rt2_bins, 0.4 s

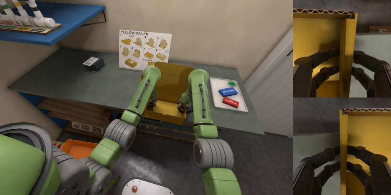R 565 -106 851, 0 0 -100, -2 100 0, 3, tips 19 -7 145, 18 12 144, -18 11 146, -18 -8 146. L 564 124 834, 0 7 -100, 0 100 7, 10, tips 19 14 144, 18 -12 142, -18 -12 142, -18 14 144. Base. Head 14 50. Camera 109 19 1464, 62 15 -77, 24 -97 0

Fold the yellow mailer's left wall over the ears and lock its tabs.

0 128 128 128 128 128 128 255 128 127 129 128 129 129 128 127 127 128 129 127 128 127 128 125 128 128 199 128 138 129 128 120 130 128 120 130 128 137 129 128 128 128 128 128
